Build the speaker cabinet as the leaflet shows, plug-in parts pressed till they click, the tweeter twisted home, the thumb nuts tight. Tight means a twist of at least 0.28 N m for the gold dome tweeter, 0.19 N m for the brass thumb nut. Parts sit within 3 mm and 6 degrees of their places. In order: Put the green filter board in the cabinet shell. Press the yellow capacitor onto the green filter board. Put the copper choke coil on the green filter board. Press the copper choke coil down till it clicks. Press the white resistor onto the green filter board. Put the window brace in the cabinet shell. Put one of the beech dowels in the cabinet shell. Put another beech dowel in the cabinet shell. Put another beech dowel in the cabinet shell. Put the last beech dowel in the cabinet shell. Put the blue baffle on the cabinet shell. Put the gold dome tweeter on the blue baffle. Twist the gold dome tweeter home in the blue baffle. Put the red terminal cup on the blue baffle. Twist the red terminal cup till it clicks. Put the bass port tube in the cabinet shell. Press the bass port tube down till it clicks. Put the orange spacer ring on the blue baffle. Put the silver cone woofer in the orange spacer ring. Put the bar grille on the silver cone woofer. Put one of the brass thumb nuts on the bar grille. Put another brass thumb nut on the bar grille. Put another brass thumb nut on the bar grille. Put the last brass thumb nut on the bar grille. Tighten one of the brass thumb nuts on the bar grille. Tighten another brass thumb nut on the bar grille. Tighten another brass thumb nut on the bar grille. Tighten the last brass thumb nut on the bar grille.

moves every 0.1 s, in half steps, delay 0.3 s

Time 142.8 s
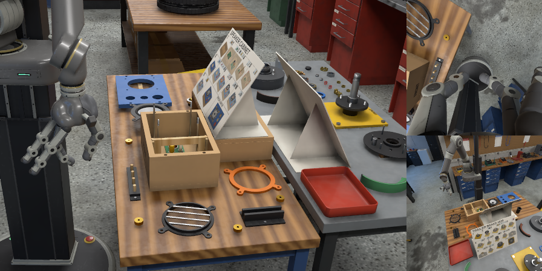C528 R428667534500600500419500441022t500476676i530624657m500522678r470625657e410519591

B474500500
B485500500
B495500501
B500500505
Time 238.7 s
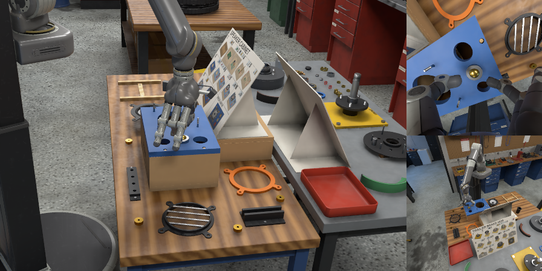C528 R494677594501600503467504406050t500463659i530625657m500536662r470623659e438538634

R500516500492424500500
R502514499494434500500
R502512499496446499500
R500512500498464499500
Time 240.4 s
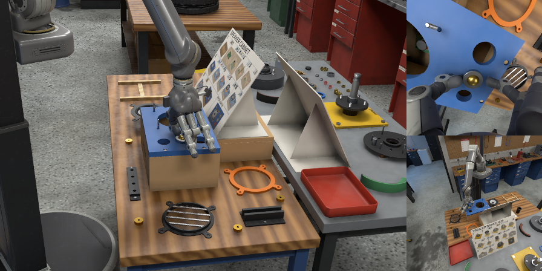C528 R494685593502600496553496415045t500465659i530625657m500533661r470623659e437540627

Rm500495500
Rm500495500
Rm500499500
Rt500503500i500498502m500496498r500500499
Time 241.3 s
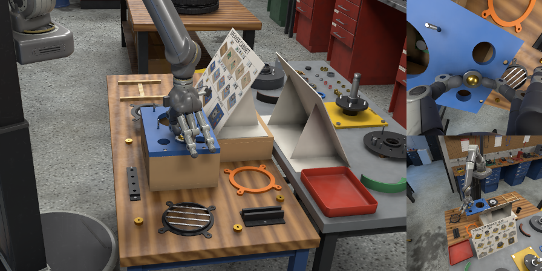C528 R494685593503600496553495415037t500465658i530623658m500525660r470620661e437540627

R498500501500514500500i500498502m500493498r500499500
R498500501500526500500t500503499
R499502502500520500500i500499501
Rr500498502
R498502501500502500500
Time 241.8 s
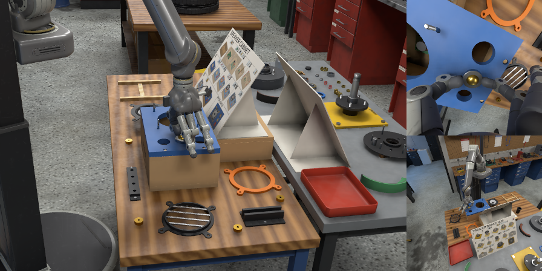C528 R494685593502600496549495413035t500466658i530618662m500525660r470621661e437540628

hold
R499502502500504500500
R498502501500512500500
R498502501500518500500r500501499
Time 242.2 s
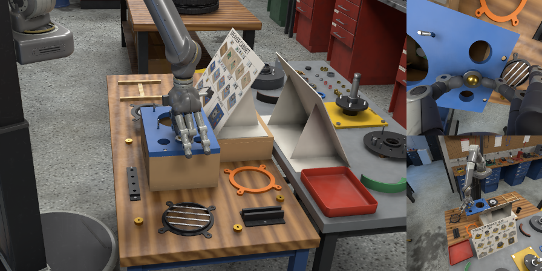C528 R494685593502600496541495409035t500466658i530617663m500525660r470620661e438540629

hold
hold
R498502501501512502500t500503499i500499501m500491496r500498501
R498502501501520502500
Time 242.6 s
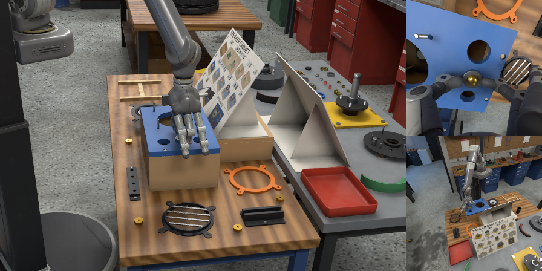C528 R494685593502600496536495407035t500466658i530617663m500525660r470618663e438540630

R499502502500514500500t500504499i500498502m500490496r500497502
hold
Rt500505499i500497502m500488495r500498502
R499502502500502500500i500499500m500487494r500498502
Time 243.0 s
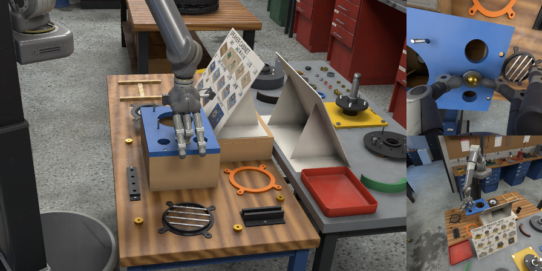C528 R494685593501600496527496404035t500466658i530617663m500525660r470617663e439541631

R499502502500504500500
R498502501500512500500t500507498i500498501m500486493r500497502
R498502501500518500500
R499502502500514500500i500497502m500484493
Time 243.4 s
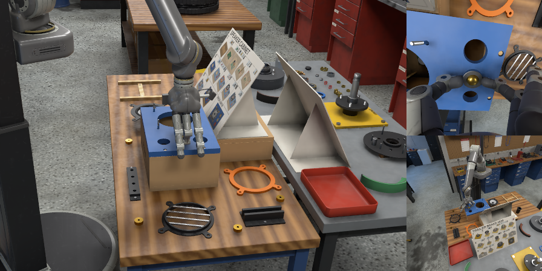C528 R494685593501600496525496403035t500466658i530614666m500525660r470615665e439541631

Rt500508498i500497502m500483492r500498501
hold
Rt500509497i500498502m500482491r500498501
R499502502500504500500
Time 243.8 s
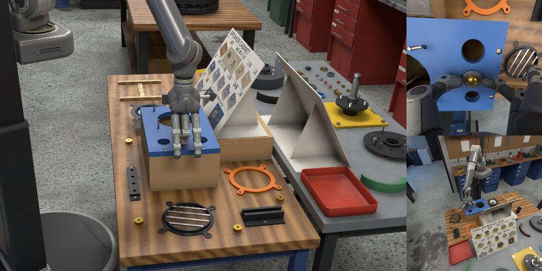C528 R494685593501600496517496401035t500466658i530612666m500525660r470612667e440541632

R499502502500512500500t500510497i500498502m500480490r500498501
R499502502500518500500
R499502502500514500500t500511496i500498501m500479488r500498501
hold
Rm500477488r500498501
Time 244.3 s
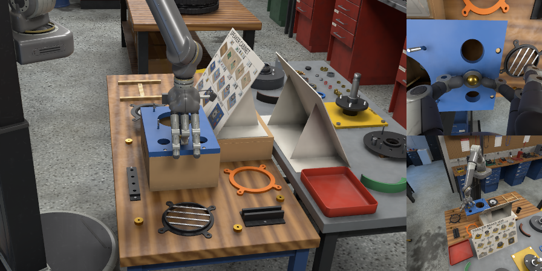C528 R494685593501600496513496401035t500467658i530610668m500525660r470609668e440541632

Rt500512496i500498501m500477487r500498502
R499502502498504501500
R499502502498512501500t500513495i500497502m500475486r500498502
R499502502500520500500
Rt500514495i500497502m500474485
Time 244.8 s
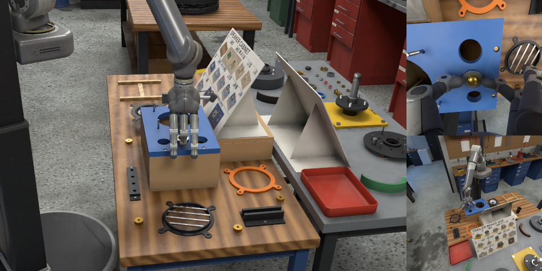C528 R494685593501600496508496400035t500467658i530608670m500525660r470607670e440541633

R498502501500506500500i500497501m500473484
hold
Rt500515494i500498501m500472483r500499500
R499502502498504501500
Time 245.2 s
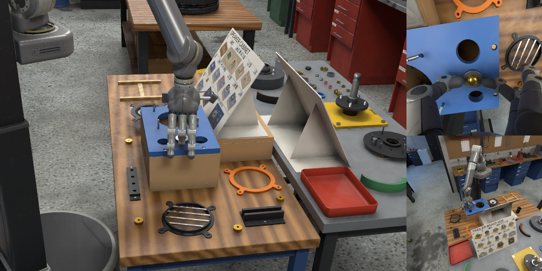C528 R494685593500600496500496400035t500467658i530605672m500525660r470605672e441541634

R499502502498512501500t500516494i500498501m500471482r500498501
R499502502500520500500t500517493m500470481r500496502e503502503
R500502500500516500500i500497501m500469480
hold
Rt500518492i500498501m500468479r500497501
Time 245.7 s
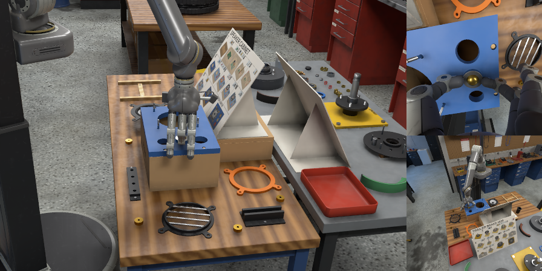C528 R494685593500600496496496400035t500467658i530602673m500525660r470603672e441541635

R501502502
Rt500514495i500499501m500474485
Rt500505498m500490496r500501500
R501500502t500499500i500501500m500501500r500502499
Rt500497500m500502500
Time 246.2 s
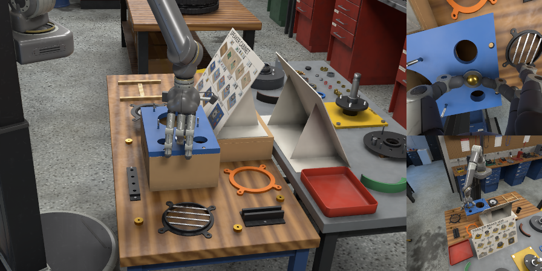C528 R494685593500600496492496400035t500467658i530598674m500525660r470599674e441541634

R500498500t500496500m500504500
R500484500t500494500m500505500
R500470500t500495502i500512493m500509501r500512493
R500468500t500498501i500516490r500518489
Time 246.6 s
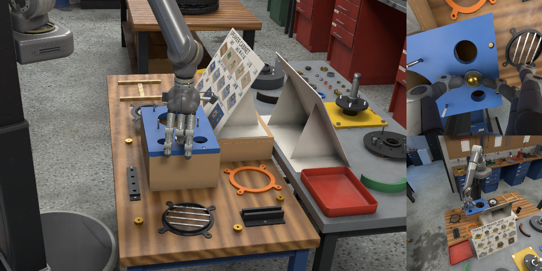C528 R494685593500600496490496401036t500466658i530599675m500526660r470599674e441541635

R500476500t500500501i500519487r500519488
R499486498i500515489m500502500r500514490
R499492498t500501500i500510492r500508493
Rt500501500i500506495r500505496
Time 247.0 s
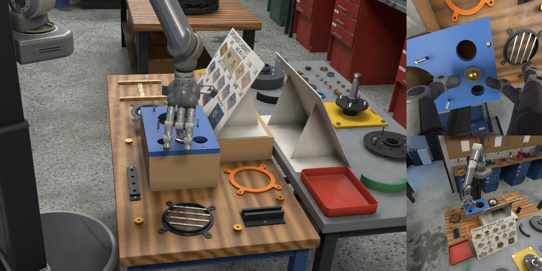C528 R494679593500600496490496401050t500461659i530611668m500534661r470612666e439538636

R500498500i500503497r500503497
hold
Ri500501499
hold
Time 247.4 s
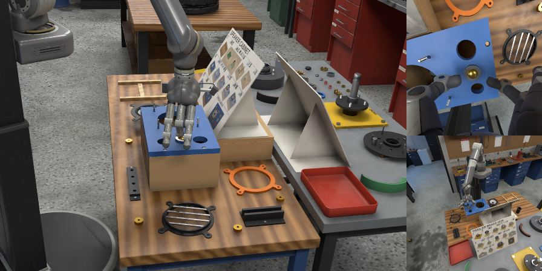C528 R494678593500600496490496401050t500462659i530623659m500535661r470623659e439537637

Rr500503497
Rr500503497
Rr500503497
Rr500505496
Rt500494507m500507506r500505496
Rt500477517m500524516
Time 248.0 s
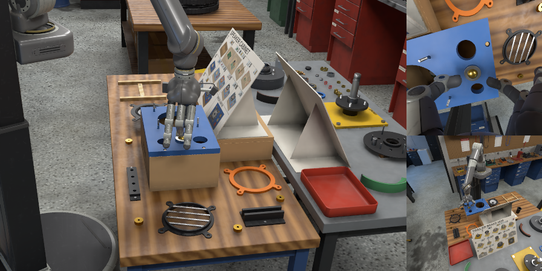C528 R494678593500600496490496401050t500462659i530624657m500535661r470618663e439537637

Rt500459518m500537517r500504496
Rt500456511m500541511r500503497
Rm500528503
Rt500480498m500519499r500504496
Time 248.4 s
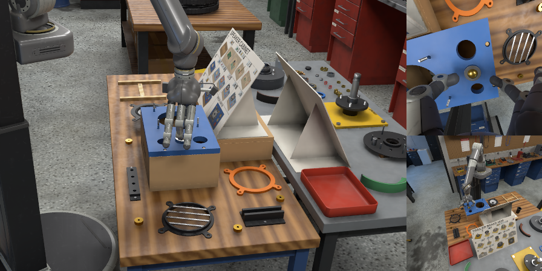C528 R494678593500600496490496401077t500450671i530624657m500551673r470622659e439537637

Rt500491498
hold
R499498502500498500500t500503499m500496500r500503497
R496490514500488500500t500511500m500488500
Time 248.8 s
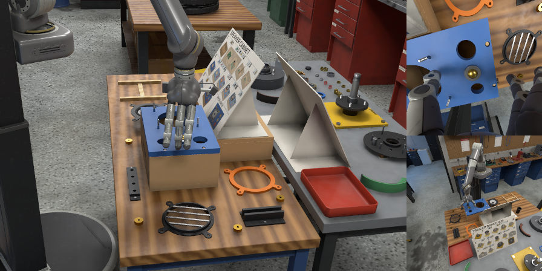C528 R494678593500600496490496401152t500410677i530624657m500588679r470621660e439537637

R492480528500472500500
R483474553500446500500t500510499m500490499
R478472573500422500500t500508499m500490499
R478480586500410500500t500507499m500489499
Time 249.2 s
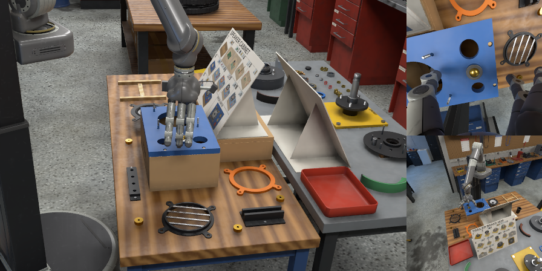C528 R493676595500600496497496400144t500415677i530624657m500582679r470621661e438536637

R480486592500404500500t500506500m500488500
R483490595501402502500t500507500m500487500e467472502
R487490594501402502500t500507500m500487501
R490490591501402502500t500508500m500487500
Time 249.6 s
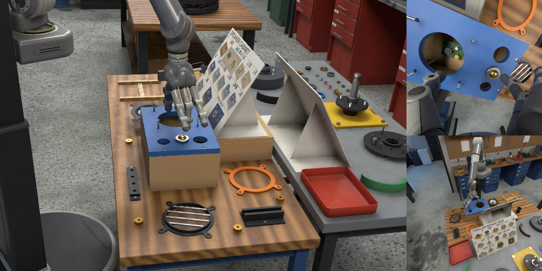C528 R489671609502600496546495411124t500424676i530624657m500571678r470621661e430527640

R492492592501404502500t500508500m500488500
R497492593501402502500t500509500m500488500
R499492592501402502500t500509500m500489500
R503494593502404501500t500510500m500495500
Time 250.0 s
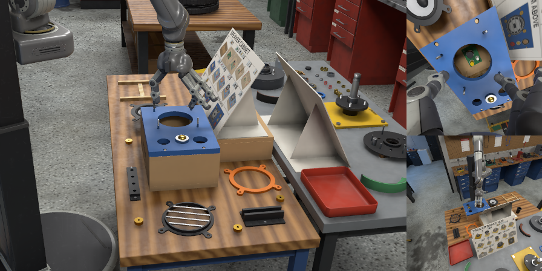C528 R486669633504600498598496478099t500432676i530624657m500554678r470621661e424521641

R508498594502402501500t500510500m500495500
R513506592500402500500t500510500
R515516592500402500500t500509500
R518526593500402500500t500511500m500499500e544538499
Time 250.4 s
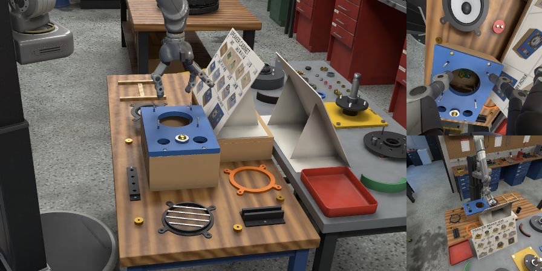C528 R486667654503600502585497552079t500442676i530624657m500544678r470621661e423520643

R522534594500404500500t500509499i500498502m500484497r500503498
R526544592500404500500t500502500i500501500m500499500r500504496
R526556586500410500500t500506499i500500501m500493499r500503497
R519582563500434500500t500502500i500501499m500508501r500503497
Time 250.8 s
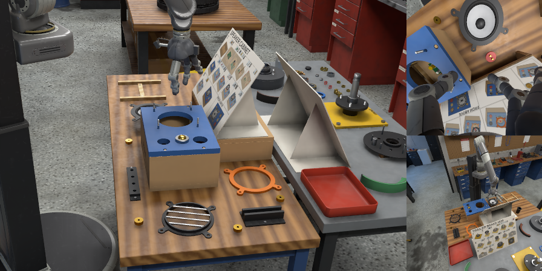C528 R489671672501600503534497594067t500451676i530624657m500541678r470621661e430526644

R514604538502460499500
R505602515501482498500i500501499r500501499
R501584504501496498500i500504496
R499554498
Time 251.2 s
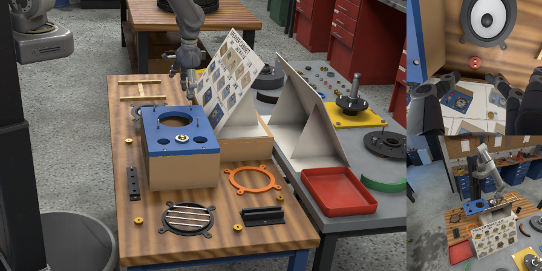C528 R494687691498600502467497594056t500457676i530623658m500537678r470624657e444540648

R499530496i500503497
R501514498i500504497
R499508498
Ri500502498
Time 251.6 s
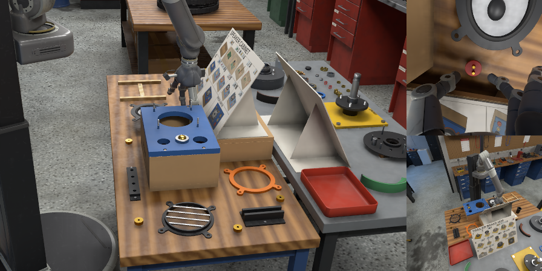C528 R495703692498600503462497593060t500457676i530623659m500541678r470625657e452553652

R500500500
hold
hold
hold
R498514501500496500500
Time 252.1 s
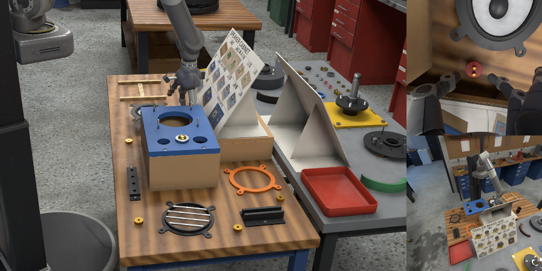C528 R495705692499600503463497593060t500457676i530625657m500541678r470625657e453555652

R499530502500494500500
R501542502
R500544500
R499532498
R500518500
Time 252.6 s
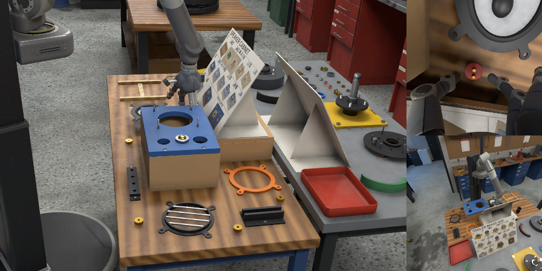C528 R495709692499600503460497592060t500457676i530625657m500541678r470625657e454557653

R498508501
R498504501
hold
hold
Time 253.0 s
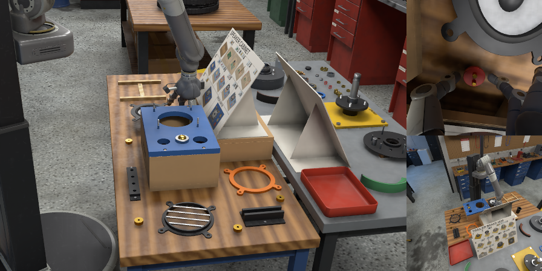C528 R495716692499600503460497592060t500457676i530625657m500541678r470625657e457562654

R500500500
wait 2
Rt500505500m500495500
hold
Rt500505500
Rt500505500m500495500
Rt500505500m500495500
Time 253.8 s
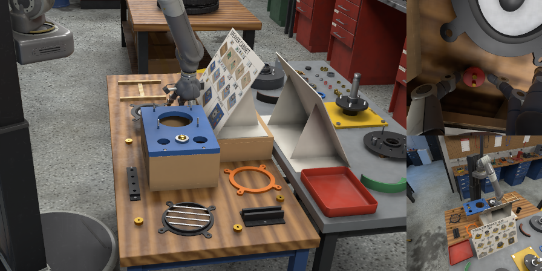C528 R495716692499600503460497592057t500459676i530625657m500539678r470625657e457563654

Rt500505500m500495500
Rt500502500
Rt500507498i500495504m500488497r500495504
Rt500512496i500493506m500480494r500493506
Rt500515496i500493506m500478493r500493506
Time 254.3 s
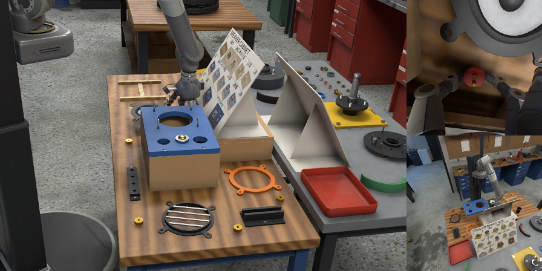C528 R495716692499600503460497592047t500464676i530625657m500534678r470625657e457563654

R500496500t500515496i500492506m500477493r500492506
R500490500i500492506r500492506
R500486500i500492506r500492506
R498486501i500492505r500492505
R500488500i500492505r500492505
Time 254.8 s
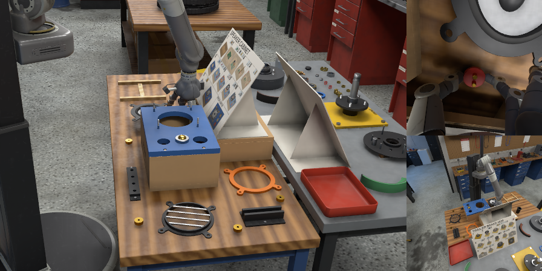C528 R495716692499600503460497592044t500465675i530617663m500533678r470617663e457563654

Ri500492505r500492505
R500496500i500492505r500492505
Ri500493504r500492504
hold
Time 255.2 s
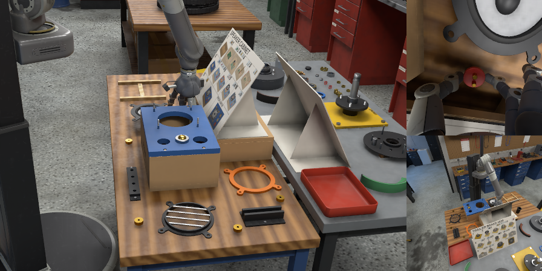C528 R495713692499600503460497592044t500465675i530608669m500532678r470608669e456560654

hold
Ri500498500r500497501
hold
Ri500498501r500498501
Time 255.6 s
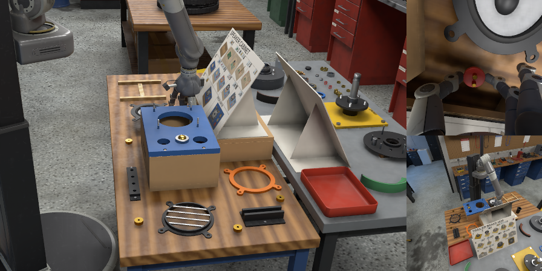C528 R495712692499600503460497592044t500465675i530600675m500532678r470599674e456560654

Ri500498501
hold
R500492500e498496492
R500478500e495488489
R499454498
R500424500
R498402492500502500500
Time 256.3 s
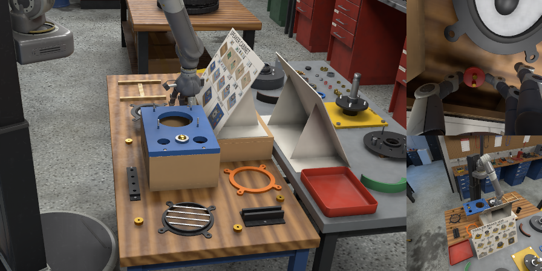C528 R495712692499600503460497592044t500465675i530595676m500532678r470595676e456560653

R494394475500508500500
R491402448501516502500
R489422422501524502500
R485440402501530502500
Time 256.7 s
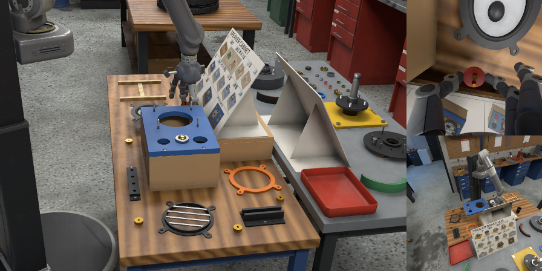C528 R495697691500600503461497592044t500465675i530595676m500532678r470595676e450548650

R484454392499532502500
R483464388499534502500
R482472386501536502500
R482478384501536502500
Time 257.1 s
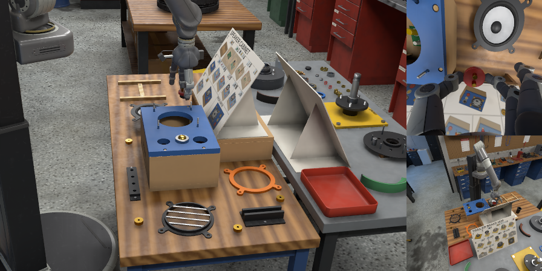C528 R492678676500600503477497597044t500465675i530595676m500532678r470595676e437534640

R482486384500534500500e458488452
R482494384500534500500e463494453
R482498384500536500500e468498457
R482498384498536501500e471500461
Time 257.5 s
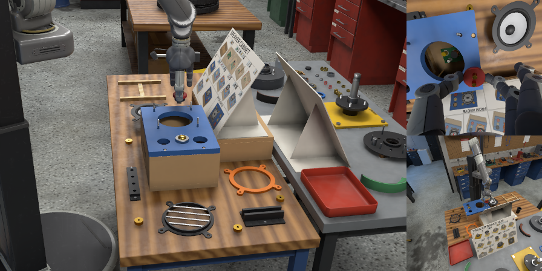C528 R489672650500600504504496600044t500465675i530595676m500532678r470595676e426527629

R482500384498536501500e474504462
R482504384500536500500e478508461
R483508388500534500500e482514462
R484516400500530500500
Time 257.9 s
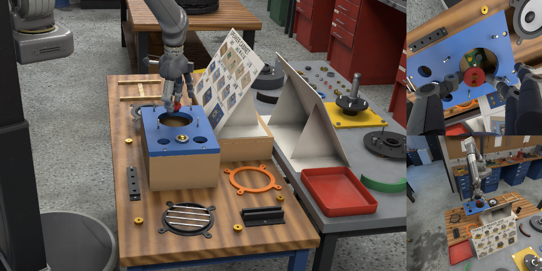C528 R484671625501600503531496595044t500465675i530595676m500532678r470595676e418527619

R486524421498524501500
R492524446498516501500
R497518470498510501500
R498510486
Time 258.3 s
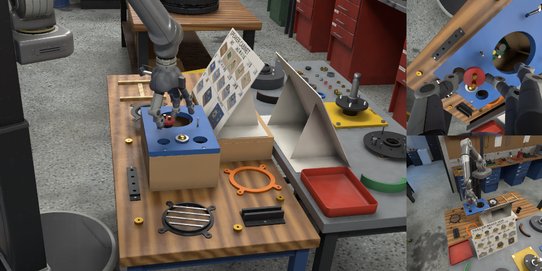C528 R481673600502600504554496584044t500465675i530595676m500532678r470595676e414530610

R498504494499502498500
hold
R499500498
hold
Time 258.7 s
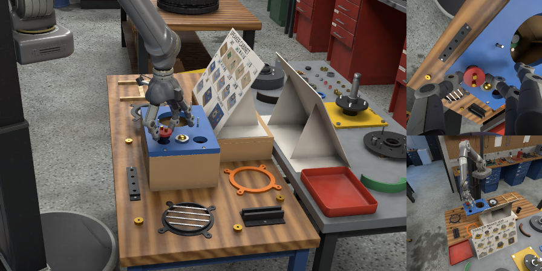C528 R479677592502600503561497579044t500465675i530595676m500532678r470595676e415533607

hold
hold
hold
R500508500
R500516500
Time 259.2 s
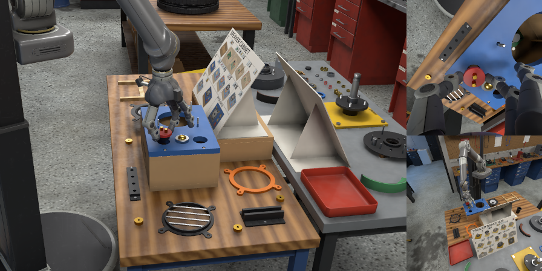C528 R479677591503600503562496578044t500465675i530595676m500532678r470595676e415533606

R500518500
R500512500
R500506500
R500504500
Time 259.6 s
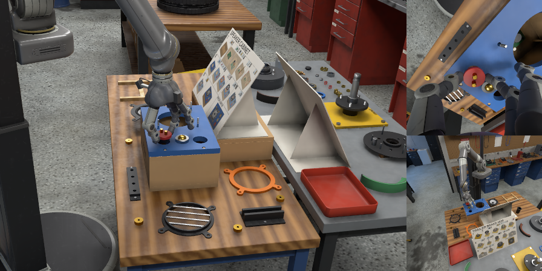C528 R479680591502600503562496578044t500465675i530595676m500532678r470595676e415534606

hold
hold
hold
hold
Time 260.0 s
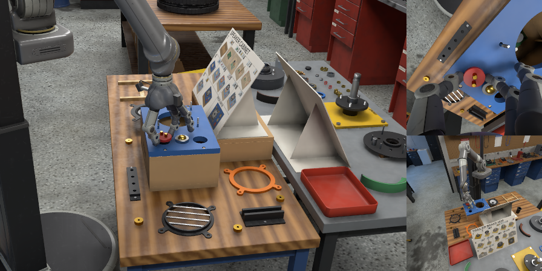C528 R479681591502600503562496578044t500465675i530595676m500532678r470595676e416536605

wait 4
Rm500479494
Rt500507499m500490498
R500498500t500499500m500500501
Rt500498500m500501500
R500498500t500497500m500502500
R498490501t500496500m500503499
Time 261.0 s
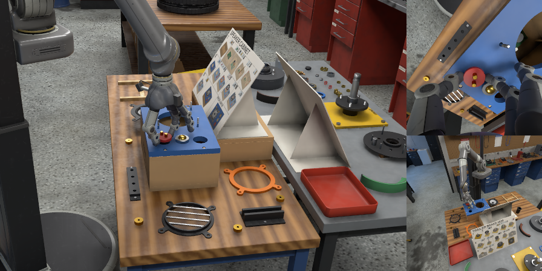C528 R479681591502600503562496579045t500465676i530595676m500533678r470595676e417536605

R498478501t500494500i500510495m500506500r500510495
R500466500t500495500i500518490m500505500r500517491
R500460500i500520489r500519488
R500468500i500516489r500516489
